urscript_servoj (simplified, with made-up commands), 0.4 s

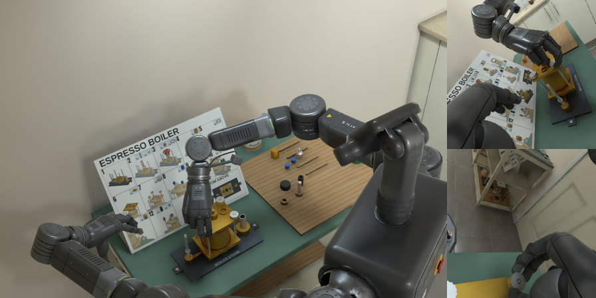R joints 88 19 -94 68 126 -73 -80, 479 -3 153, -2 3 -100, -52 85 4, 15, tips 15 33 123, 24 64 125, 6 62 124, -10 40 63, -21 39 58. L joints 78 22 -45 31 103 -99 -87, 597 195 208, -4 -28 -96, 10 95 -28, 96, tips 15 12 123, 21 -106 124, 4 -106 125, -13 -107 122, -28 -104 102. Torso joints 290. Base. Camera -147 727 1281, 45 -60 -66, -83 -56 -6
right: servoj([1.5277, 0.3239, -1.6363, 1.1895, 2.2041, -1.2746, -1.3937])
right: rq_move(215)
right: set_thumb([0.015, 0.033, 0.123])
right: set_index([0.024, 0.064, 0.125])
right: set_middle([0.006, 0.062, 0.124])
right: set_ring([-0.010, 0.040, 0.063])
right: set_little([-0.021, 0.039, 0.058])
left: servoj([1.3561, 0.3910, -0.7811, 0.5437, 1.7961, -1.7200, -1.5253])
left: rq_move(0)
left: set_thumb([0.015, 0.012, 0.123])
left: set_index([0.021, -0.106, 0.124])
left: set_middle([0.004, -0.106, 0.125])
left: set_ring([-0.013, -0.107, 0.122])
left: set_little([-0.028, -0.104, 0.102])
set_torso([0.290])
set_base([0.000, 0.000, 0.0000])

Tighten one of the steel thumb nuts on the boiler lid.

right: servoj([1.6026, 0.4811, -1.7596, 1.5043, 2.0416, -0.8348, -0.7760])
right: rq_move(255)
right: set_thumb([0.019, 0.061, 0.110])
right: set_index([0.021, 0.047, 0.119])
right: set_middle([0.006, 0.050, 0.118])
right: set_ring([-0.010, 0.040, 0.059])
right: set_little([-0.020, 0.040, 0.055])
left: servoj([1.3562, 0.3879, -0.7821, 0.5342, 1.7950, -1.7200, -1.5321])
set_torso([0.291])
set_base([0.000, 0.000, 0.0001])
